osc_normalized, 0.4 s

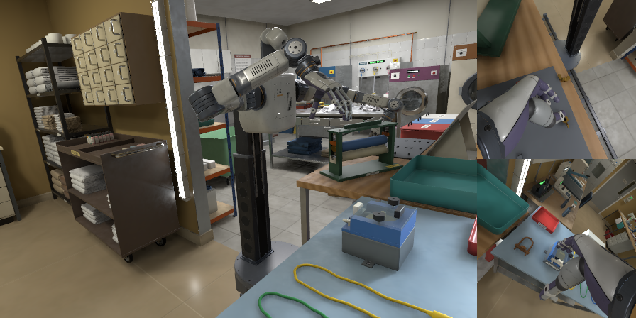R 518 -340 325, 0 0 -100, 100 0 0, 96, tips 15 -12 123, 21 106 124, 4 106 125, -13 107 122, -28 104 102. L 355 550 68, -48 39 -79, 9 91 40, 10, tips 15 -29 124, 15 -64 125, 6 -44 74, -10 -40 66, -22 -39 60. Base. Camera 912 -1178 444, -66 70 -26, 74 67 -8

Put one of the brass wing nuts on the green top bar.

[0.000, 0.000, 0.000, 0.000, 0.000, 0.000, -1.00, 0.000, 0.000, 0.000, 0.000, 0.000, 0.000, 0.000, 0.000, 0.000, 0.000, 0.000, 0.000, 0.000, 0.000, 0.000, -0.117, -0.144, -0.023, -0.260, -0.239, -0.276, 0.79, 0.000, 0.000, 0.000, 0.000, 0.000, 0.000, 0.000, 0.000, 0.000, 0.000, 0.000, 0.000, 0.000, 0.000, 0.000, 0.000, 0.000, 0.000]
